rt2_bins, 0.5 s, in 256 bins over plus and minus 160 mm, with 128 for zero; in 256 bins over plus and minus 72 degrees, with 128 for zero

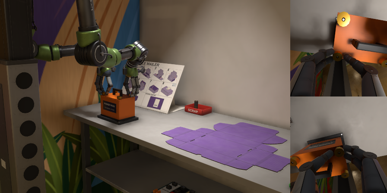R 463 -62 946, 0 -1 -100, -13 -99 1, 25, tips 0 -22 145, 12 20 147, -12 20 146. L 382 61 945, -1 1 -100, 6 -100 -1, 23, tips 0 21 145, 12 -19 146, -12 -20 146. Base. Camera -584 -1236 1285, 68 70 -22, 72 -70 1

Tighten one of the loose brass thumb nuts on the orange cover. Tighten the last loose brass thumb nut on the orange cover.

0 128 128 128 128 128 131 255 128 139 123 128 120 125 128 120 125 128 128 128 128 128 131 252 128 118 124 128 135 125 128 135 125 128 128 128
